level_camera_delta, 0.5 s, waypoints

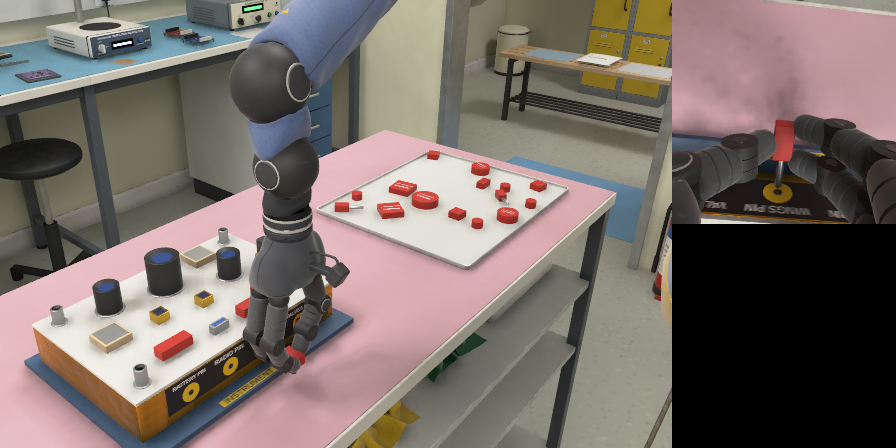R -59 560 714, 0 100 -1, -61 -1 -79, 10, tips 0 -17 175, 15 16 178, -15 14 178. Base. Camera 616, 0 46 89, 100 0 0

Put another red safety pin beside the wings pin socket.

R488500510499500500490t500522490i500484493m500482492 B500500500
